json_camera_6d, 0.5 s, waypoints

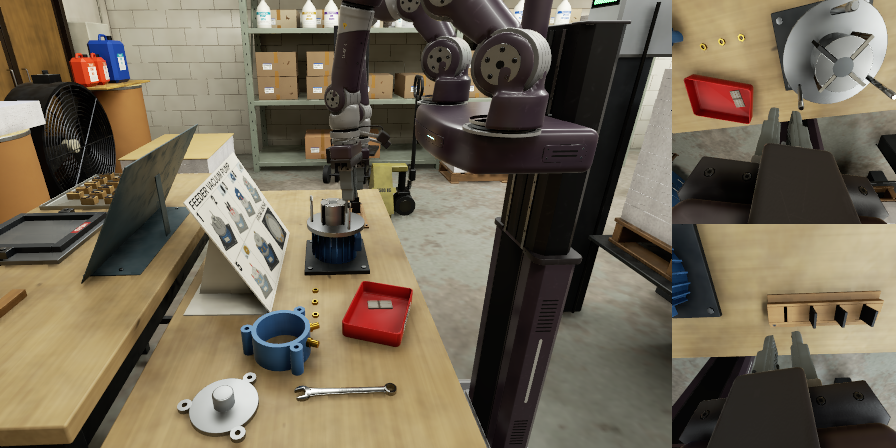R 68 -126 1277, 0 92 39, -19 -38 90, 20. L 33 -72 966, 8 94 34, 33 -35 88, 14. Base. Camera 534, -1 -92 -40
{"right": {"position": [0.068, -0.126, 1.277], "rotation": [-0.982, 0.075, -0.171, -0.186, -0.383, 0.905], "gripper": 0.020}, "left": {"position": [0.033, -0.072, 0.966], "rotation": [-0.941, -0.036, 0.336, 0.327, -0.345, 0.880], "gripper": 0.014}, "base": [0.000, 0.000, 0.000]}

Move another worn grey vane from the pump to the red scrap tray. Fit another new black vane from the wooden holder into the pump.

{"right": {"position": [0.092, -0.101, 1.347], "rotation": [-0.999, 0.020, -0.038, -0.043, -0.401, 0.915], "gripper": 0.020}, "left": {"position": [0.027, -0.079, 1.013], "rotation": [-0.733, -0.258, 0.630, 0.680, -0.294, 0.671], "gripper": 0.014}, "base": [0.000, 0.000, 0.000]}
